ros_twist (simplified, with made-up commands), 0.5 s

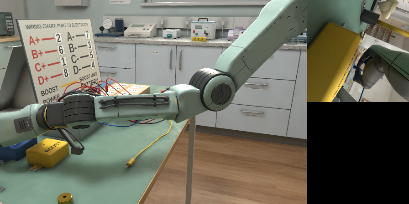R 823 373 780, 78 -54 -32, 55 83 -5, 0, tips 21 45 129, 25 69 131, 8 54 76, -13 52 67. Base. Camera 235 881 1084, 31 -90 -30, -94 -33 1

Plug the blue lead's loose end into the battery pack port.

twist: {linear: {x: -0.034, y: 0.021, z: 0.039}, angular: {x: 0.00, y: 0.00, z: 0.00}}
gripper: {position: 0.004}
thumb: {thumb_x: 0.002, thumb_y: -0.013, thumb_z: 0.001}
index: {index_x: -0.002, index_y: 0.014, index_z: 0.000}
middle: {middle_x: 0.000, middle_y: 0.000, middle_z: 0.007}
ring: {ring_x: 0.000, ring_y: -0.003, ring_z: 0.005}
cmd_vel: {linear: {x: 0.000, y: 0.000}, angular: {z: 0.000}}
